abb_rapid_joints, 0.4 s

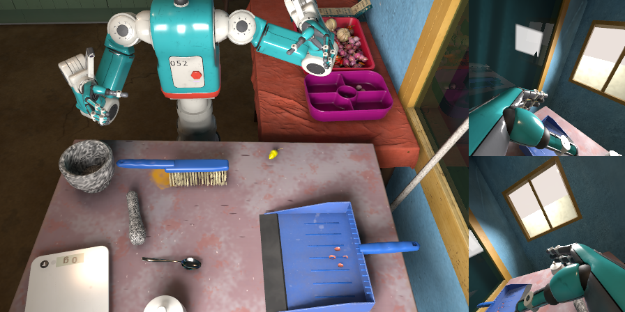R joints 36 22 13 132 59 -74 76, 373 -120 288, 33 94 -11, 94 -32 12, 63, tips 10 -8 81, 14 69 82, 3 70 83, -8 70 80, -19 69 68. L joints 44 66 26 132 58 -91 106, 329 275 369, 83 -48 -29, -52 -85 -9, 63, tips 10 8 81, 14 -69 82, 3 -70 83, -8 -70 80, -19 -69 68. Torso joints 273. Camera 1009 118 860, -65 1 -76, 2 100 -1
T_ROB_R: MoveAbsJ [36.5,22.3,13.1,132.5,58.5,-73.5,75.9], vmax, fine, tool0;
T_ROB_R: g_MoveTo 63.4;
T_ROB_R: Set_thumb [9.8,-7.6,81.3];
T_ROB_R: Set_index [13.9,69.4,82.1];
T_ROB_R: Set_middle [2.6,69.8,82.7];
T_ROB_R: Set_ring [-8.3,70.1,80.3];
T_ROB_R: Set_little [-18.6,68.6,67.6];
T_ROB_L: MoveAbsJ [43.9,66.5,26.3,132.4,58.0,-91.3,106.2], vmax, fine, tool0;
T_ROB_L: g_MoveTo 63.4;
T_ROB_L: Set_thumb [9.9,7.6,81.3];
T_ROB_L: Set_index [13.9,-69.4,82.1];
T_ROB_L: Set_middle [2.6,-69.7,82.7];
T_ROB_L: Set_ring [-8.3,-70.2,80.2];
T_ROB_L: Set_little [-18.6,-68.6,67.6];
Set_torso [273.0];

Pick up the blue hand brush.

T_ROB_L: MoveAbsJ [36.3,58.4,26.4,129.2,63.0,-82.4,86.7], vmax, fine, tool0;
